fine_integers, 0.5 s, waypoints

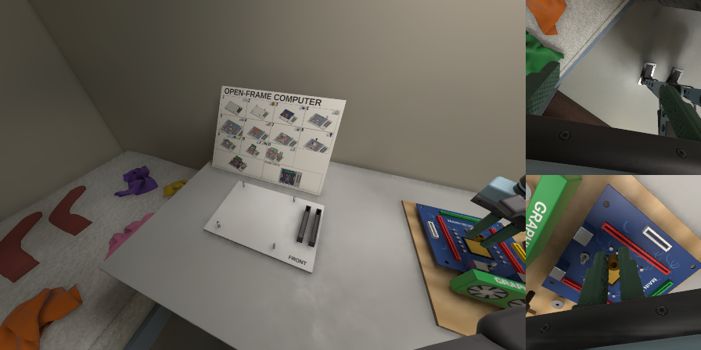R 331 -498 97, -1 0 -100, 94 35 -1, 13. L 358 460 102, -1 0 -100, 0 -100 0, 110. Base. Camera 222 -15 438, 74 -13 -66, -17 -99 0
33143,-49848,9733,-17952,-25729,85,1259,35790,46010,10227,31391,-6,-120,11000,0,0,0

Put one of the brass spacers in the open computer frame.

42976,-32690,9824,-18534,-25364,31,954,35788,46021,10245,31383,-5,-112,11000,3,2,0
